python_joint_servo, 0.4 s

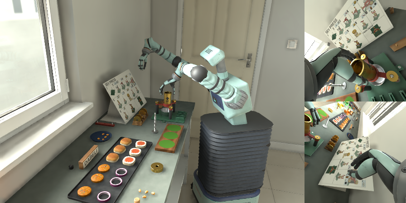R joints 111 80 -52 68 145 -109 12, 613 -339 1089, 1 0 -100, 70 71 0, 13, tips 13 27 104, 18 53 105, 3 53 105. L joints 140 39 -86 108 112 -93 120, 480 -73 974, -1 0 -100, -98 18 1, 70, tips 12 2 105, 18 -80 105, 3 -80 105. Torso joints 106. Base. Camera 871 1494 1531, -17 -92 -36, -98 17 1
right.servo_j([1.932, 1.395, -0.914, 1.185, 2.528, -1.905, 0.205])
right.gripper.move(0.013)
right.move_thumb(0.013, 0.027, 0.104)
right.move_index(0.018, 0.053, 0.105)
right.move_middle(0.003, 0.053, 0.105)
left.servo_j([2.440, 0.673, -1.493, 1.878, 1.955, -1.624, 2.091])
left.gripper.move(0.070)
left.move_thumb(0.012, 0.002, 0.105)
left.move_index(0.018, -0.080, 0.105)
left.move_middle(0.003, -0.080, 0.105)
torso.move(0.106)
base.move(0.000, 0.000, 0.000)

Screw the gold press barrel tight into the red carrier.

right.servo_j([1.931, 1.395, -0.914, 1.183, 2.528, -1.905, 0.204])
right.move_thumb(0.013, 0.026, 0.104)
right.move_middle(0.003, 0.052, 0.105)
left.servo_j([2.435, 0.673, -1.495, 1.877, 1.949, -1.621, 2.089])
left.gripper.move(0.057)
left.move_thumb(0.012, -0.004, 0.105)
left.move_index(0.018, -0.075, 0.106)
left.move_middle(0.003, -0.073, 0.105)
base.move(0.000, 0.000, 0.001)
